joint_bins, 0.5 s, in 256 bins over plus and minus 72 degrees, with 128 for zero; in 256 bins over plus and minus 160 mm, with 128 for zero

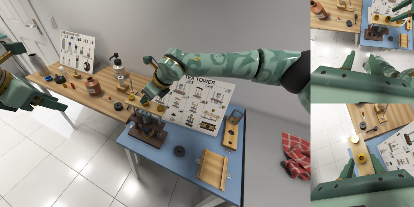R joints 96 24 -98 96 -120 64 8, 527 1 293, 32 39 -86, 78 -62 1, 49. L joints 101 78 -83 130 -111 83 -8, 412 263 388, 38 -32 -87, -62 -78 1, 42. Torso joints 403. Base. Head -4 45. Camera 126 -5 662, 70 -5 -71, -7 -100 0

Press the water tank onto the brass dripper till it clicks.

129 156 126 150 114 132 149 156 128 128 128 128 128 128 128 98 128 128 128 128 128 128
